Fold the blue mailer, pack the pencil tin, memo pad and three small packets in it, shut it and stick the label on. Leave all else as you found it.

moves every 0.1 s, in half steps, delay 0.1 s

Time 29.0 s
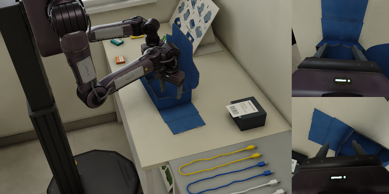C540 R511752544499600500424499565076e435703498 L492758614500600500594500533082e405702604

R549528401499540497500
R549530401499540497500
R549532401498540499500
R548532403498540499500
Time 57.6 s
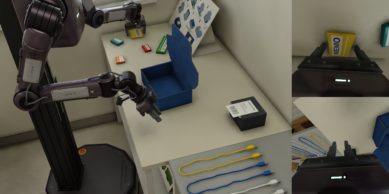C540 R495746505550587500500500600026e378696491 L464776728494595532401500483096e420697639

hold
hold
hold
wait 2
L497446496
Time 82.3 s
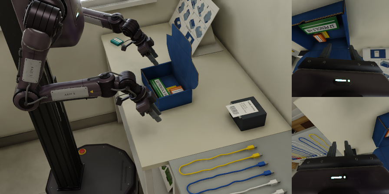C540 R495746505550587500500500600026e379696491 L495746607550587499500501600058e388690649

hold
hold
hold
hold
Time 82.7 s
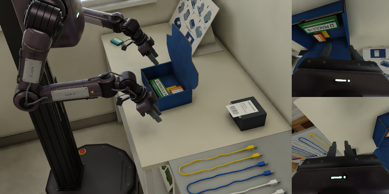C540 R495746505550587500500500600026e379696491 L495746607550587500500501600058e388690649

B499500501
B495497510
B488492525
L495498497501500498500 B480486542
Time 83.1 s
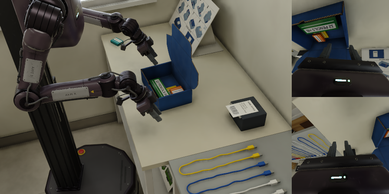C540 R496746507550587501498500600026e378696491 L493746609550587501498501600058e386690648

B474481555
B471479562
B470479563
B473480558
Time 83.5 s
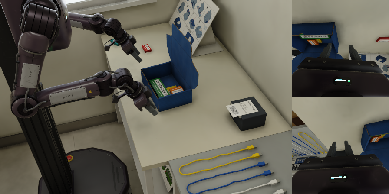C540 R490746516549587509481500598026e378695482 L471746616549586509481500598058e362690640

B479484547
B486490532
B493496515
hold
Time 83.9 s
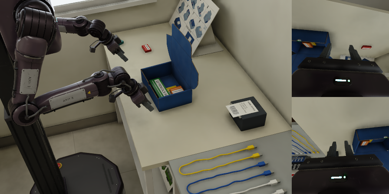C540 R487746522548587516469500595026e380696474 L455746619548586516468500595058e341690627

hold
hold
hold
hold
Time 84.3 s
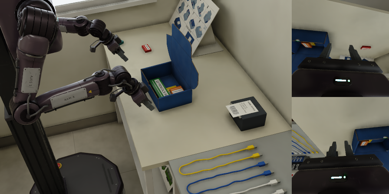C540 R487746523547587515469500595026e380696473 L455746620548587515468500595058e340690627

L496496498
hold
hold
L504512514500500500528
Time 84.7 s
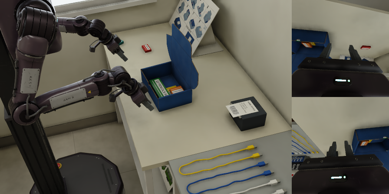C540 R487746523547587515469500595026e380696473 L455746620548586516468500595058e340690627

L512524533
L525520563
L536510590
L540504603499498502500
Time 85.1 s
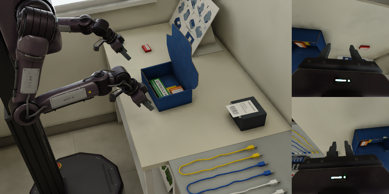C540 R487746523547587515469500595026e380696473 L459750630548586516468500595069e343692624

L543500607498498504500
L543498607498498504500
L541498606501498503500
L542498604501498503500
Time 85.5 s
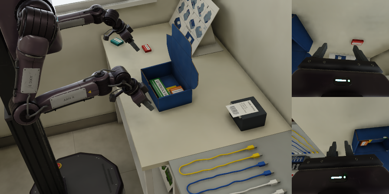C540 R487746523547587515469500595026e380696473 L469750654546588515467501594086e357697623

L540500603499498502500
L536508594499498502500
L532520581501498503500
L522536557501498503500
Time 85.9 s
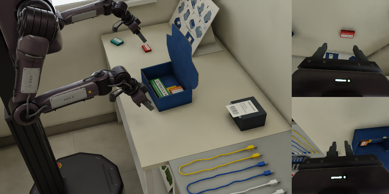C540 R487746523547587515469500595026e380696473 L478752676544589515466501594086e373695632

L512548536
L505542516
L499528502
L497514496
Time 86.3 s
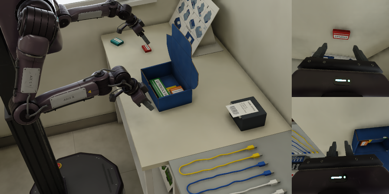C540 R487746523547587515469500595026e380696473 L481762683543589515466500594086e381692636

hold
hold
hold
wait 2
L500496496
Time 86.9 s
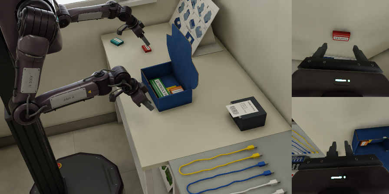C540 R487746523547587515469500595026e380696473 L480763683543589516465500594086e381692636

hold
hold
hold
L498536499
L498568499
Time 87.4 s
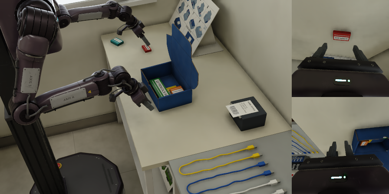C540 R487746523547587515469500595026e380696473 L481763683543589516465500594086e381692636

L499560497
L498534499500500500467
L498512499
hold
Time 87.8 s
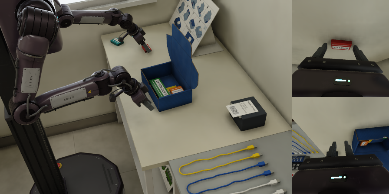C540 R487746523547587515469500595026e380696473 L481775683543589515465500594086e385692636

hold
hold
hold
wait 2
L500450496
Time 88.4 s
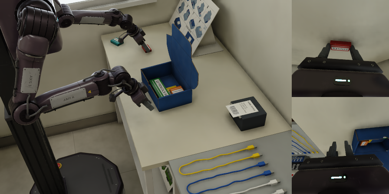C540 R487746523547587515469500595026e380696473 L481775683543589515466501594064e385692635

L500402491
L501394478
L504414459500502500500
L511438438
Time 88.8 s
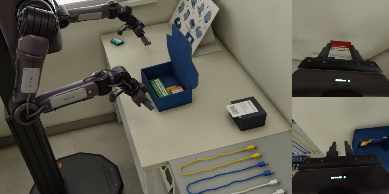C540 R487746523547587515469500595026e380696473 L481760681543589516466500594064e380693635

L515460422
L517478400
L519490388
L519496381
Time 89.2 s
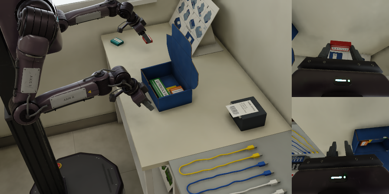C540 R487746523547587515469500595026e380696473 L484750664543589515466500594064e378696629

L519498381500502500500
L520498383
L520498382
L520498382
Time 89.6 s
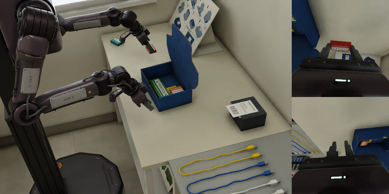C540 R487746523547587515469500595026e380696473 L489750638543589515467500594064e377698623

L520498382
L520498383500502500500e536496497
L520498383
L520498383498502499500
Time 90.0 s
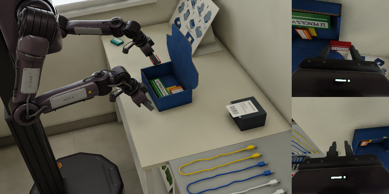C540 R487746523547587515469500595026e380696473 L494750612543589515467500595064e382698622

L519498381
L518500382
L518500391
L511502429
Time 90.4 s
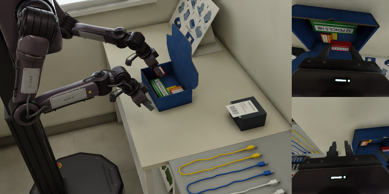C540 R487746523547587515469500595026e380696473 L498750587543589514468500595064e393697617

L503502470
L498502495
hold
hold
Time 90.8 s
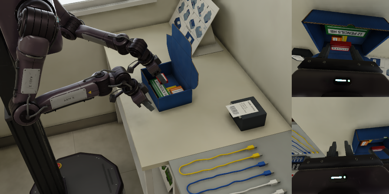C540 R487746523547587515469500595026e380696473 L500751577543589514468500595064e397696613

hold
hold
hold
L496498503
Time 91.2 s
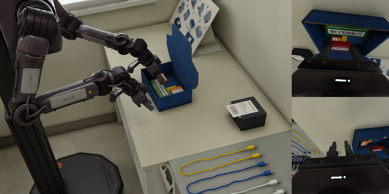C540 R487746523547587515469500595026e380696473 L500751577543589514468501595064e397696613

hold
hold
hold
L496550500
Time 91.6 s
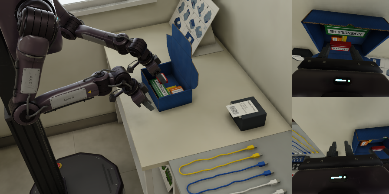C540 R487746523547587515469500595026e380696473 L500751577543589514468501595064e397696614

L493596501
L493586501
L497548501500500500510
L497520501
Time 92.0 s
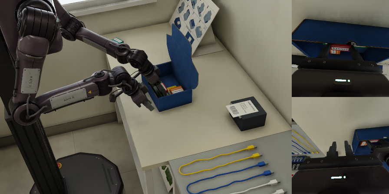C540 R487746523547587515469500595026e380696473 L499767577543589514468500595064e398696612

L496504500
hold
L497500501
hold
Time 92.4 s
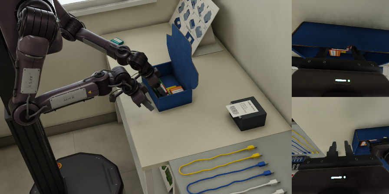C540 R487746523547587515469500595026e380696473 L499769577543589514468500595074e398696611

L500498500
hold
hold
L494454506e494498520
L489412517501500498517
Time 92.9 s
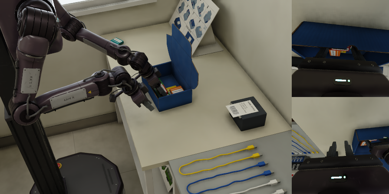C540 R487746523547587515469500595026e380696473 L499769577543589514468500595074e398696611

L481414540
L471440559
L458464582499496502500
L450484598498492504500
